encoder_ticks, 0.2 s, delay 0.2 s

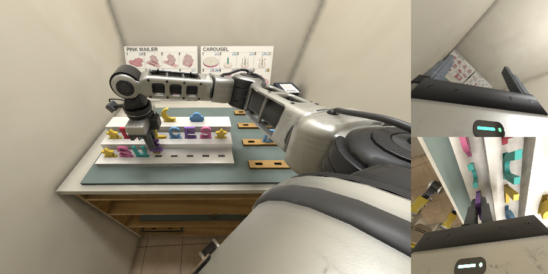R joints 79 29 -76 94 81 -99 11, 461 -104 100, 0 0 -100, 79 -61 0, 9. L joints 141 22 -62 56 89 -73 53, 457 83 763, 83 -54 -14, -38 -74 56, 110. Torso joints 379. Base. Head -38 44. Camera 105 -51 436, 57 -44 -69, -62 -79 0
2950,2379,1178,3121,2971,925,2176,9,3658,2296,1341,2687,3057,1215,2648,110,379,0,0,2048,1615,2548

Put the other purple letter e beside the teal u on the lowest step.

2944,2380,1175,3120,2966,930,2174,0,3658,2296,1341,2687,3057,1215,2648,110,379,0,0,2048,1616,2548
